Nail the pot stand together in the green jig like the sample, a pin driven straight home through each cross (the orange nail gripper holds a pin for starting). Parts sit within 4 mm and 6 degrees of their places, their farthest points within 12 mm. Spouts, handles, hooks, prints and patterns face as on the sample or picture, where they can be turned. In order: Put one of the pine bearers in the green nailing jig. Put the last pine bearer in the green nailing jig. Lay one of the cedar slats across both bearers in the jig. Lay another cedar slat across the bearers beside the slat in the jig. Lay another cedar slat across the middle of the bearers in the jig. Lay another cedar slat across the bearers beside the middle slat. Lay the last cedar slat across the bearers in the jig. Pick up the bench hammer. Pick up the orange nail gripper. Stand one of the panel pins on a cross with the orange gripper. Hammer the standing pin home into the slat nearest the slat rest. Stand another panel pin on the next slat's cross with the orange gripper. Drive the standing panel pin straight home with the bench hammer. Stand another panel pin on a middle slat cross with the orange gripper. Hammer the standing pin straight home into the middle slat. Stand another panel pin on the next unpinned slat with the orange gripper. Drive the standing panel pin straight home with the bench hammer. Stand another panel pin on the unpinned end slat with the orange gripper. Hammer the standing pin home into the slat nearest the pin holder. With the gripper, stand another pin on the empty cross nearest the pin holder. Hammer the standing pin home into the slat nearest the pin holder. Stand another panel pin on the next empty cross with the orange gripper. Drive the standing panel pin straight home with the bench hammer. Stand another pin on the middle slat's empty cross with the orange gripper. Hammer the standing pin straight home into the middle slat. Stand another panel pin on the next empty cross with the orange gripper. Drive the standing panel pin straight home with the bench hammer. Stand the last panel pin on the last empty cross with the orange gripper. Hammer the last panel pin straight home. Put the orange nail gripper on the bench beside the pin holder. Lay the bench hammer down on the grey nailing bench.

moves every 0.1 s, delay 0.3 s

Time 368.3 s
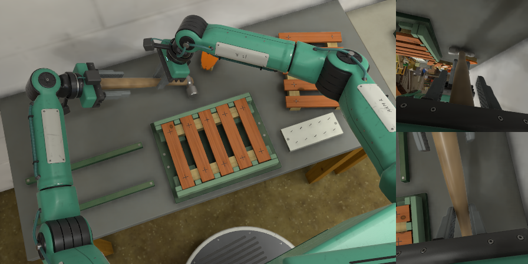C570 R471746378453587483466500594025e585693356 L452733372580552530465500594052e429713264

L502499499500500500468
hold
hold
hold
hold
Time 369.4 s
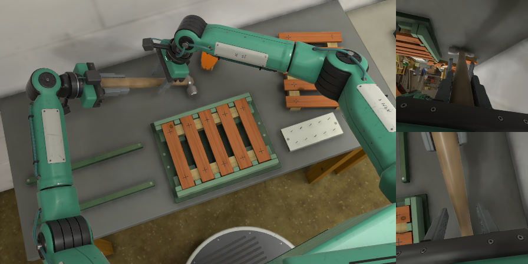C570 R471746378454587483466500594051e585693356 L452733372580552530465500594031e429713264

R510483503
R506489501
R502496499
hold
hold
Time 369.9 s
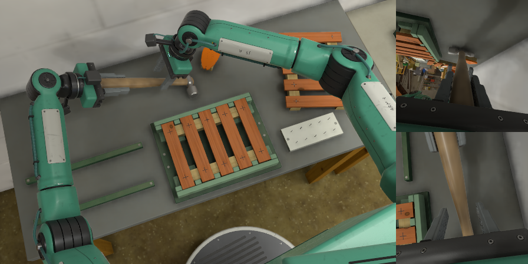C570 R473742379453587483466500594051e587691357 L452733372580552530465500594031e429713264

R513483503
R526469506500500500518
R539470506
R547483503 L502498499501500501500
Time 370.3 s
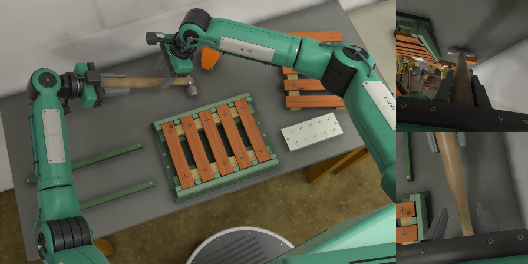C570 R474741379454587483466500594051e588691357 L452733372580552530465500594031e429713264

R551491502 L502498499503502502500
R552496502 L503496500506504503500
R552498501500500500500 L504495499510507504500
R552498501 L505493499513508505500
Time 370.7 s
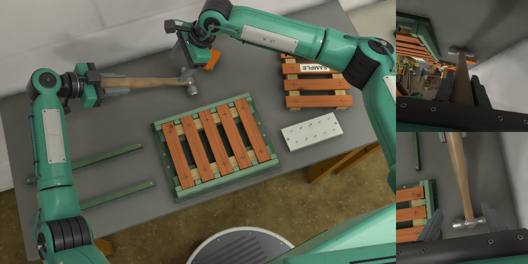C570 R488731382453587483466500594069e602687359 L452733372580552530465499594031e429713264

R552497501 L505493498514509505500
R552498501 L505493498515510505500
R552498501 L505493497515510505500e498498500
R552498501 L506493496516510505500
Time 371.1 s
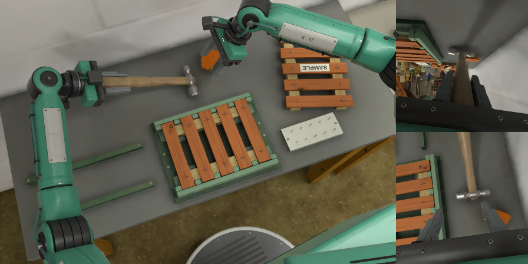C570 R510730383453587483466500594069e623686357 L454731372580553530474486596031e429713264

R551497501 L505493496516510505500
R551497501 L505493496515510506500
R551497501500501500500 L505493495515509505500
R551498501 L505494494515509505500
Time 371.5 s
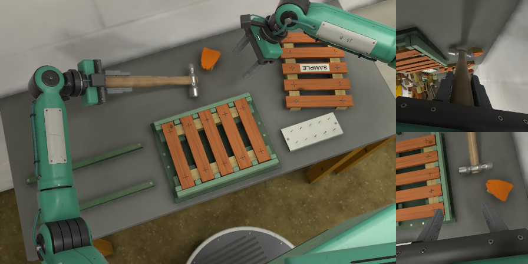C570 R532730384453587483466500594069e642683351 L456729371580553530490463593031e428713263

R550497500 L505494494516510505500
R546498500 L505494494515510505500
R536498500 L504495493515510505500
R525498500 L504495493515510505500
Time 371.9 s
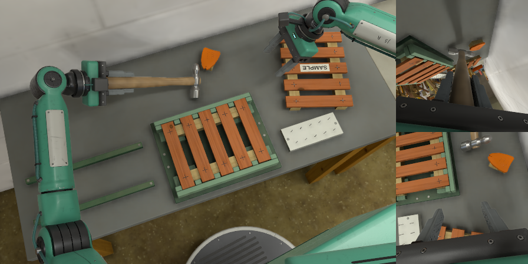C570 R555729385453587484467500594069e659678342 L458726370580553530506444582031e428714262

R513498499 L504495493515510505500
R504499499 L504496492515510505500
L504496492516510505500
L504496492515510505500
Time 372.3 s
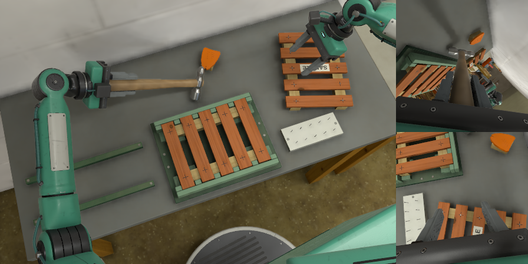C570 R571728385452586484467500594069e669673335 L460724367580553530523428566031e428715260

L504496491515510505500
L504497491515509505500
L504497491514509504500
R498499499500499499504e496499504 L503496492513509504500
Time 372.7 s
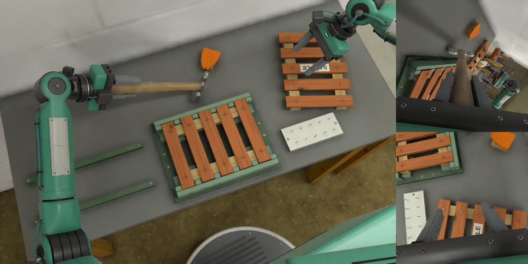C570 R572728385453587483467500594069e670673334 L462723364580553529538418544031e428717258

R490501502502496497500 L501487495508506502500
R480502505505492495500 L500475497
R472504507507489494500 L498462497502500497500
R467503509508487493500 L496457492502499495500
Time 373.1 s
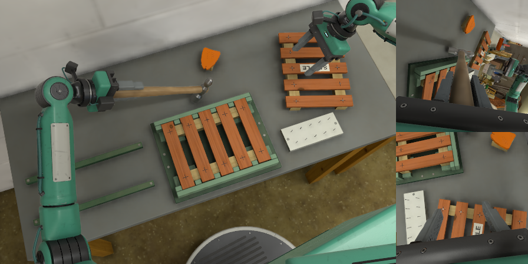C570 R572729385453587483467500594073e669673335 L464722361579553530549415521032e427718255

R466504509508487492500 L491470478503500492500
R466504509509486492500 L486488465504500490500
R466504509509486492500 L482504457504500488500
R466503510509486491500 L481509455505500488500
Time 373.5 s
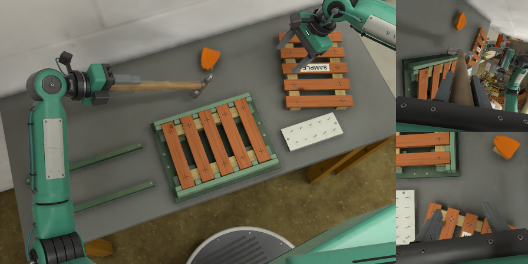C570 R561730389463592485453496588073e658677343 L463709360580553529550415518032e424715256

R467504510508486492500 L482513455505500488500
R466504511508486492500 L482514454505500488500
R466504511509486492500 L482514454504500487500
R466504511509486492500 L481514454504501487500
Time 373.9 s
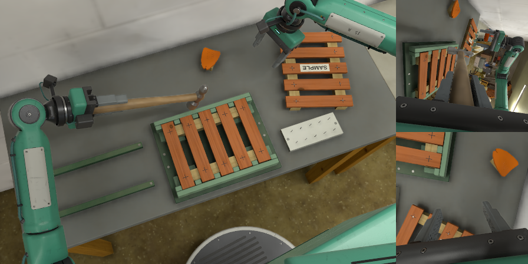C570 R545733394479597491433492574073e636680355 L455710341587538532536407512032e422724235

R467503511509487492500 L481514454505501488500
R467503511509487492500 L481514455505500488500
R467503511508486492500 L482513455505500487500
R467504511508486493500 L482513455505500487500
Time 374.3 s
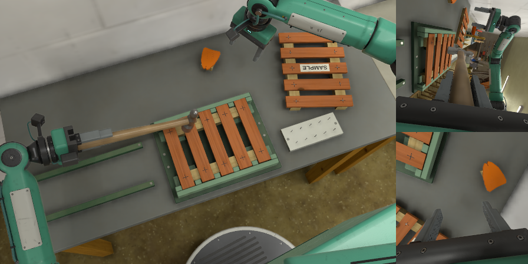C570 R532735399490600499420493559073e622680359 L448716325592523532522403508032e423729221

R470509511508487493500 L482513455504500488500
R476513510507490494500 L483512458504500489500e508503471
R487517508504494497500 L487509467504500490500e506502479
R497518505 L492507477503500492500
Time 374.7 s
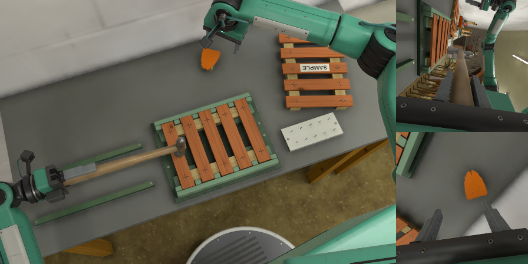C570 R517737404501600510409497541073e603678362 L440722306594507533506400502032e427733204

R502512502 L497502488
hold
hold
hold
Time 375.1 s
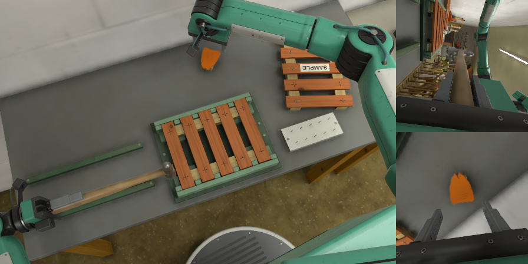C570 R510744408506599516405501531073e593679362 L433727292595495532495400497032e429733193

R502508501
R503518502
R503522502 L502498500
R503521502
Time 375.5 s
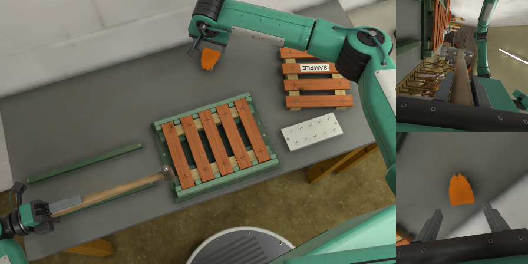C570 R510745408506599516405500531073e593680361 L433727291595495532495400498032e429733192

R502519501
R502516501
R502509501
R502503500
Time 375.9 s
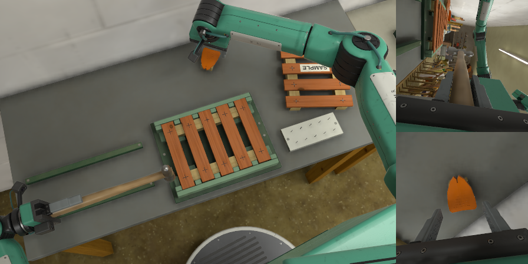C570 R511754409506599516405500531073e592684360 L433727291595495532495400498032e429733193

hold
R501499499501500500460
R501499500501500500460
R501499500500500500460
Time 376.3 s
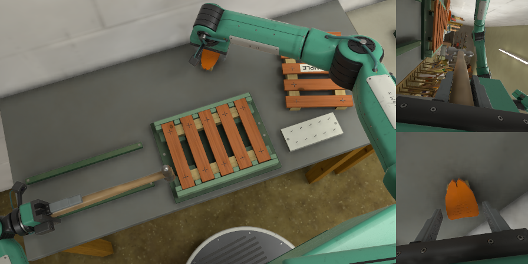C570 R511758410505599516405500531073e591686359 L433727291595495532495400498032e429733193

R501499500500500500490
R501499499500500500490
R502499499500500500490
R502497499
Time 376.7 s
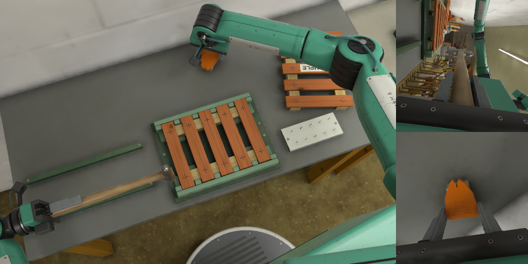C570 R511758410506598517405500531055e591686359 L433727291595495532495400498032e429733193

R503487496
R503474492
R505465486500502500500
R508464480500505500500
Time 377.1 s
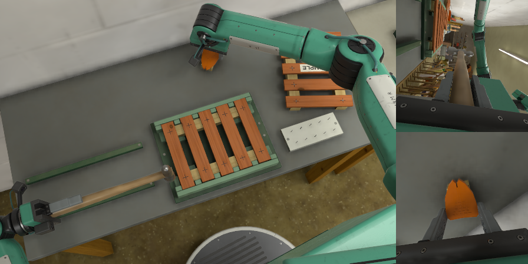C570 R511758410506598517405500531054e591686360 L433727291595495532495400498032e429733193

R511474469500510500500
R513487458499515500500
R514496453499518500500
R515499452499520500500
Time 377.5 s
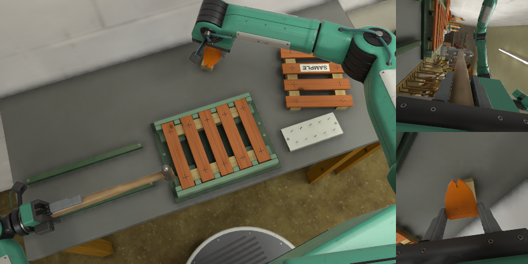C570 R514744403507598517407500536054e597680361 L433727291595495532495400498032e429733192

R515500452500520500500
R515500452500520500500
R515500451499520500500
R515500452499520500500
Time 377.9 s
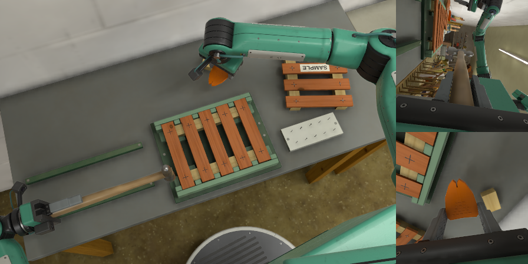C570 R519742383511598515420500560054e605682361 L433727291595495532495400498032e429733193

R515500452499520500500
R514501451499519500500
R514501452500519500500e504506497
R513501456500518500500e503499500
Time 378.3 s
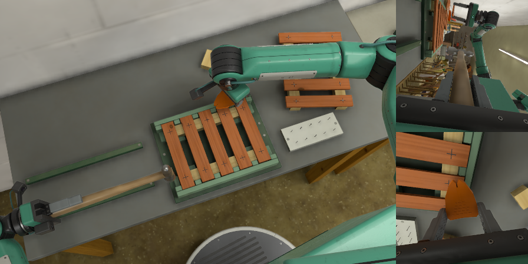C570 R525742363514598511440500580054e611686359 L433727291595495532495400498032e429733193

R510507469500513500500
R505512484499506500500
R503509493499502500500
hold
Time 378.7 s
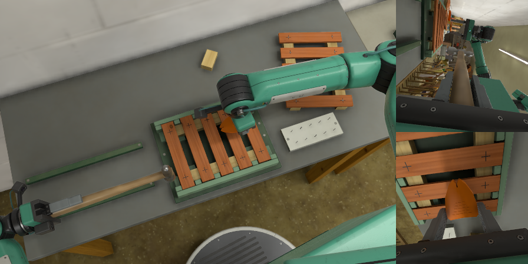C570 R531743344516598507463499593054e613688358 L433727291595495532495400498032e429733193

hold
hold
R501509500
R501518500
R501518500
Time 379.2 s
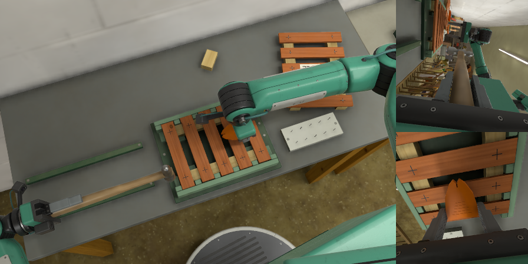C570 R531746342517598506466500594054e614690357 L433727291595495532495400498032e429733193

R501512499500500500500
R501506499
R501501499500500500518
hold
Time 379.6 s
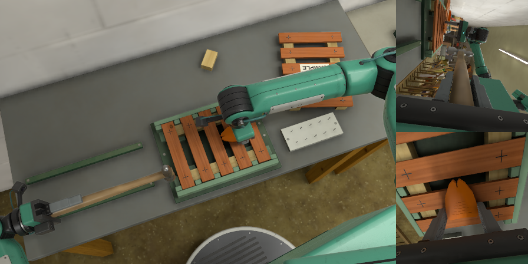C570 R531752342517598506466500594054e614693356 L433727291595495532495400498032e429733193

hold
hold
hold
hold
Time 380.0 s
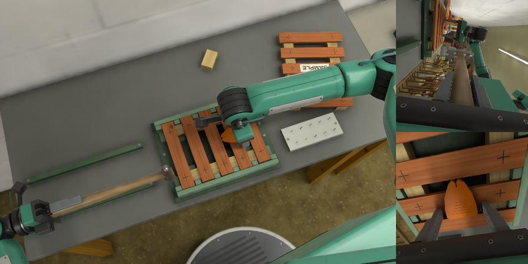C570 R531753342517598506466500594072e613693356 L433727291595495532495400498032e429733193

R501500499500500500496
R502491499500500501500
R502483499499500503500
R504484501497500509500
R506491501495500515500
R508495501494500518500 L502497499
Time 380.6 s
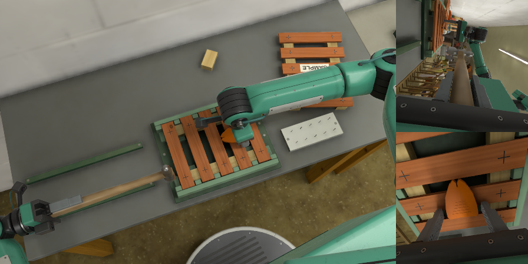C570 R531752342517598506466500594068e614693356 L433727291595495532495400498032e429733193

R508496502494500518500
R507497502494500518500
R506497501494500518500
R506496501494500518500
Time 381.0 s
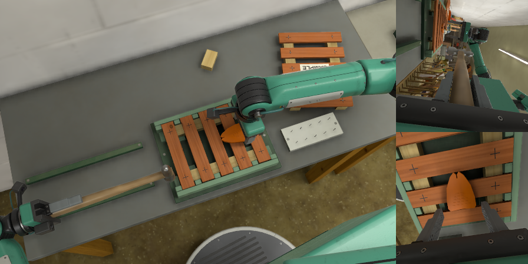C570 R533747342498600499467500594068e627691354 L433727291595495532495400498032e429733193

R507495502493500519500
R508495502493500519500
R508496501493500518500
R507495500494500518500
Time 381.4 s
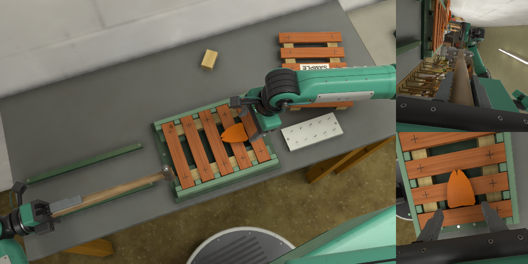C570 R535746343472596490467500594068e644690347 L433727291595495532495400498032e429733193

R506495501494500518500
R507495501495500515500
R506496501496500512500
R503497500498500507500
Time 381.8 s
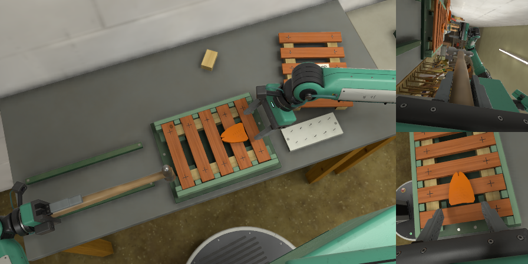C570 R538744344448583481467500594068e658688339 L433727291595495532495400498032e429733193

hold
hold
hold
R494505497
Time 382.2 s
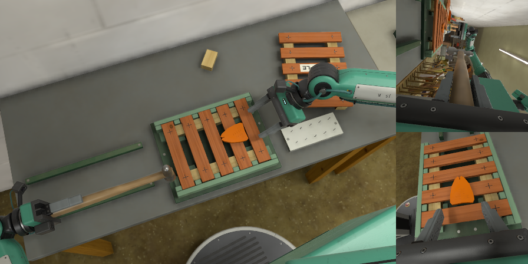C570 R540743345434571477467500594068e665686334 L433727291595495532495400498032e429733193

R488510494500501500500
R484513493499502500500
R484513494
R486512494500501501500
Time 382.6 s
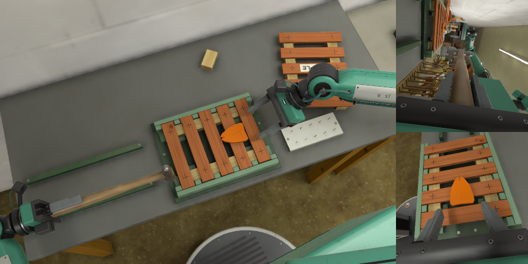C570 R539744344434571477467500594068e664687334 L433727291595495532495400498032e429733193

R490511495e490507504
R495506496
R498502499
hold
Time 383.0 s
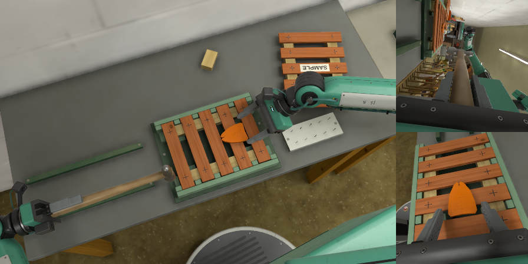C570 R532749342433571477469501595068e659693336 L433727291595495532495400498032e429733193

hold
R501499499500500500460
R501499499500500500460
R501499499500500500460
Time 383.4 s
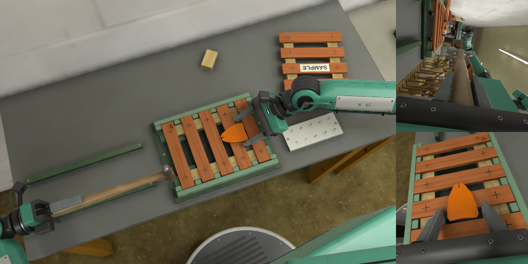C570 R531751342433571478469500595068e658693337 L433727291595495532495400498032e429733193

R501499499500500500490
R501499499500500500490
R500499499500500500490
R500497499
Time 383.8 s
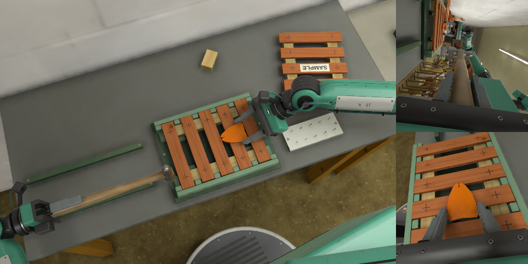C570 R531751342433571478469501595055e658693337 L433727291595495532495400498032e429733193

R500487499
R501477499
R501473499
R501475499
R500484500
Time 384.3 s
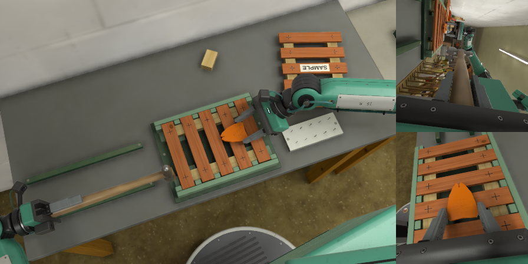C570 R531748341433571478469501595055e658693337 L433727291595495532495400498032e429733193

hold
hold
hold
R512500500
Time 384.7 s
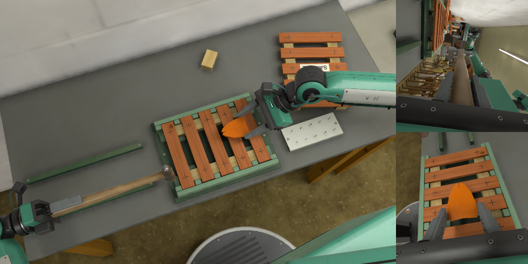C570 R531740342433571478469501595055e659689338 L433727291595495532495400498032e429733193

R524501501
R537503503
R545504504
R550504505
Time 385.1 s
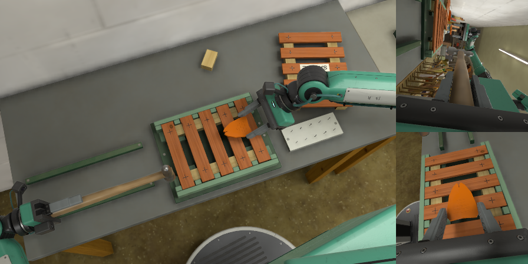C570 R534740342433571478469501595055e660688337 L433727291595495532495400498032e429733193

R551504505
R550504505
R550504505
R550504504
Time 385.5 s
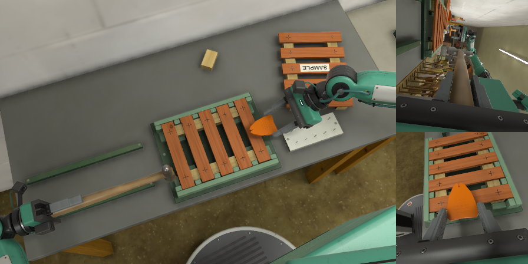C570 R553742344433571478469501595055e673679328 L433727291595495532495400498032e429733193

R550503505
R551501505501500499500
R551500505
R551500504500501499500
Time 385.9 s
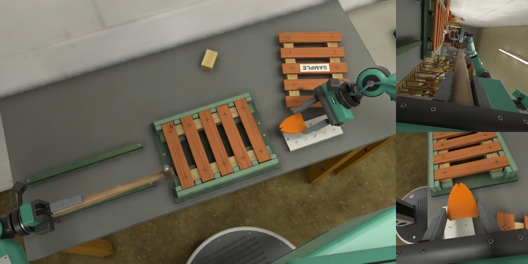C570 R574744346433570478469501595055e683666319 L433727291595495532495400498032e429733193

R551500504
R550500504500501499500
R548501504501501499500e504483488
R541509504e503493492
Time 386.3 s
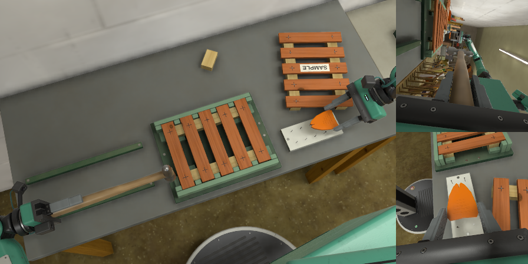C570 R596745349433571479471500596055e689652311 L433727291595495532495400498032e429733193

R530517503
R518521502
R509520501
R504512500
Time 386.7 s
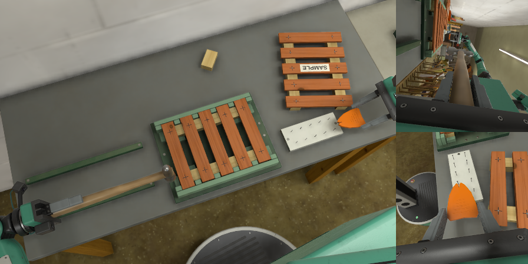C570 R615747351433572481472500596055e691644306 L433727291595495532495400498032e429733193

hold
hold
hold
hold
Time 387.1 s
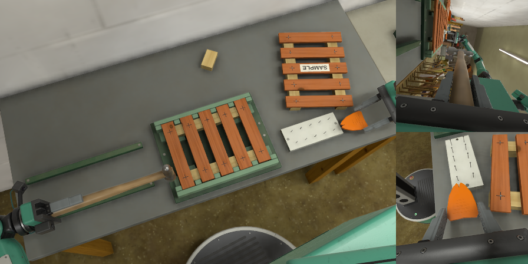C570 R619755352433572480472500596055e690648308 L433727291595495532495400498032e429733193

hold
R499499499500501500500
hold
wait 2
R497506497
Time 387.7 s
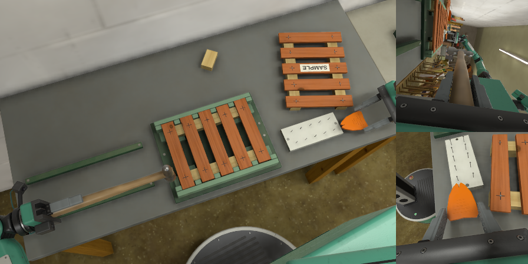C570 R619754352433572481472500596055e690647308 L433727291595495532495400498032e429733193

R493511495
R489507494501500497500
R486499494502500493500
R486497495
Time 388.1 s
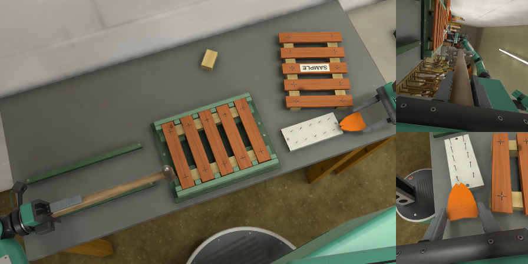C570 R618756351433572481472500596055e690648308 L433727291595495532495400498032e429733193

R488498496501500498500
R492499497
R498500498
R499501497499500504500
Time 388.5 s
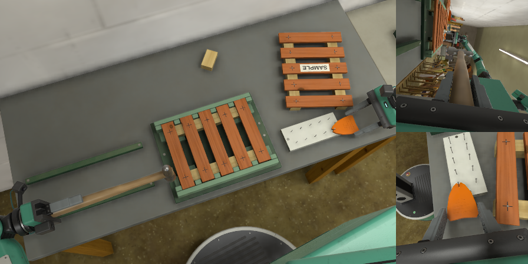C570 R612757350438577482473500596055e690649309 L433727291595495532495400498032e429733193

R500502496498500506500
R502501497499499506500
R504501499499499504500
R503500500
